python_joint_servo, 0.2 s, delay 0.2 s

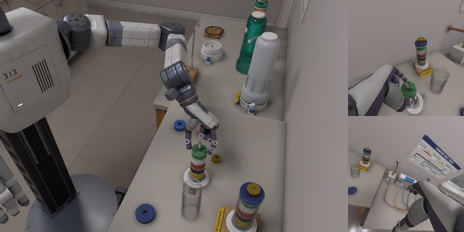R joints 120 60 -76 113 90 -98 53, 472 -257 416, 0 0 -100, 100 0 0, 96, tips 15 -12 123, 21 106 124, 4 106 125, -13 107 122, -28 104 102. L joints 67 56 -67 114 49 -69 85, 589 191 154, 13 -38 -92, -95 -31 0, 30, tips 16 -16 124, 15 -77 125, 7 -45 63, -10 -43 56, -22 -41 51. Torso joints 673. Base. Camera 843 -304 800, -42 60 -68, 81 58 1
right.servo_j([2.086, 1.054, -1.327, 1.979, 1.563, -1.715, 0.916])
right.gripper.move(0.096)
right.move_thumb(0.015, -0.012, 0.123)
right.move_index(0.021, 0.106, 0.124)
right.move_middle(0.004, 0.106, 0.125)
right.move_ring(-0.013, 0.107, 0.122)
right.move_little(-0.028, 0.104, 0.102)
left.servo_j([1.175, 0.971, -1.167, 1.993, 0.853, -1.196, 1.480])
left.gripper.move(0.030)
left.move_thumb(0.016, -0.016, 0.124)
left.move_index(0.015, -0.077, 0.125)
left.move_middle(0.007, -0.045, 0.063)
left.move_ring(-0.010, -0.043, 0.056)
left.move_little(-0.022, -0.041, 0.051)
torso.move(0.673)
base.move(0.000, 0.000, 0.000)

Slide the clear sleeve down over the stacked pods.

right.servo_j([2.084, 1.055, -1.328, 1.976, 1.562, -1.714, 0.913])
left.servo_j([1.297, 0.877, -1.146, 1.935, 0.954, -1.321, 1.353])
left.gripper.move(0.051)
left.move_thumb(0.016, -0.002, 0.124)
left.move_index(0.015, -0.091, 0.125)
left.move_middle(0.007, -0.044, 0.073)
left.move_ring(-0.010, -0.040, 0.064)
left.move_little(-0.021, -0.040, 0.056)
